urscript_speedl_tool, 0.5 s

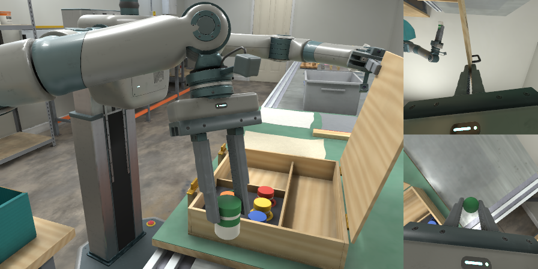R 40 258 382, 15 94 -31, -91 0 -42, 39. L 450 108 768, -35 0 -94, 92 19 -34, 6. Base. Camera 447, 0 35 94, 100 -1 0

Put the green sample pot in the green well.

speedl(in_tool([0.000, 0.000, 0.000, 0.00, 0.00, 0.00]), a=5) # right
rq_move(185) # right
speedl(in_tool([-0.001, 0.016, -0.001, 0.00, 0.00, -0.05]), a=5) # left
rq_move(213) # left
set_base([0.000, 0.000, 0.000])
